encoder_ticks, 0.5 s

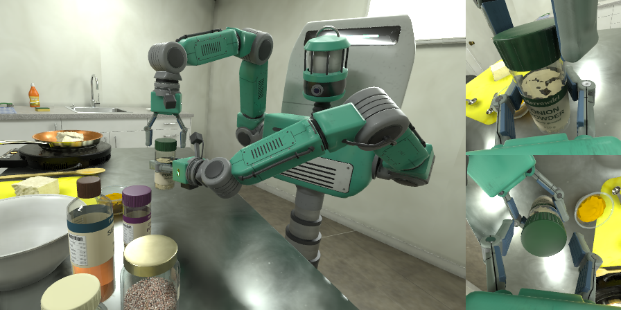R joints 159 -13 -8 89 15 -71 129, 510 -250 197, 0 0 -100, 69 -73 0, 76. L joints 117 -10 46 75 82 -40 43, 510 -261 140, -3 -100 -9, -100 3 0, 52. Torso joints 226. Base. Camera 942 285 356, -78 -56 -26, -60 79 9
3853,1905,1962,3065,2222,1240,3516,76,3383,1934,2577,2902,2979,1592,2539,52,226,0,0,2048

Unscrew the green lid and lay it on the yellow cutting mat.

3855,1904,1961,3066,2223,1244,3515,27,3383,1934,2577,2902,2979,1592,2539,43,226,0,0,2048
